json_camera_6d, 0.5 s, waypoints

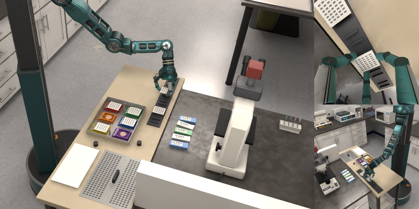R 48 -79 1900, -8 75 66, -24 -66 71, 56, tips 0 -37 152, 30 17 152, -32 19 153. Base. Camera 2136, 8 -74 -66
{"arm": {"position": [0.048, -0.079, 1.900], "rotation": [-0.967, 0.105, -0.232, -0.243, -0.658, 0.713], "gripper": 0.056, "thumb": [0.000, -0.037, 0.152], "index": [0.030, 0.017, 0.152], "middle": [-0.032, 0.019, 0.153]}, "base": [0.000, 0.000, 0.000]}

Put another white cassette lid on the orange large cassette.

{"arm": {"position": [-0.033, -0.064, 1.832], "rotation": [-0.967, 0.103, -0.233, -0.242, -0.659, 0.712], "gripper": 0.041, "thumb": [0.000, -0.035, 0.152], "index": [0.028, 0.016, 0.151], "middle": [-0.029, 0.017, 0.152]}, "base": [0.000, 0.000, 0.000]}
